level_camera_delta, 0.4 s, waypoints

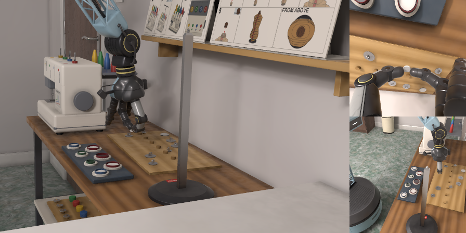R -118 355 1452, 13 99 10, -54 -1 84, 12, tips 0 -21 158, 30 118 163, 0 15 160, -30 118 163. Camera 418, 1 21 98, 100 -4 0

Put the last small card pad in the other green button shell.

R437502359501474501498t500501500i500503497m500499500r500504496
